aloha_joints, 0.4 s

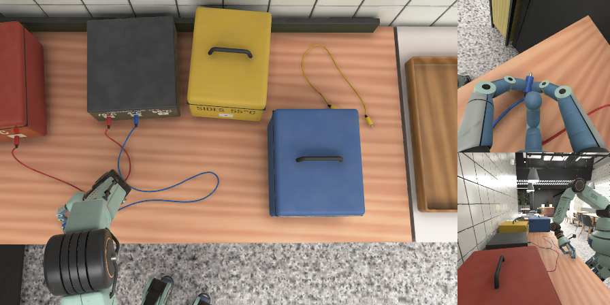R joints -32 47 105 56 54 -66, 240 388 21, -56 50 -66, 64 77 4, 15, tips 0 -22 139, 4 1 144, 18 -11 96. Torso joints 280. Base. Camera 414 -34 1192, 17 6 -98, 41 -91 2
[-0.562, 0.829, 1.837, 0.978, 0.943, -1.159, 0.11, 0.000, -0.022, 0.139, 0.004, 0.001, 0.144, 0.018, -0.011, 0.096, 0.280, 0.000, 0.000, 0.000]

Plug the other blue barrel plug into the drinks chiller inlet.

[-0.531, 0.811, 1.860, 0.987, 0.935, -1.155, 0.10, 0.000, -0.018, 0.137, 0.001, -0.008, 0.139, 0.018, -0.011, 0.095, 0.280, 0.000, 0.000, 0.000]
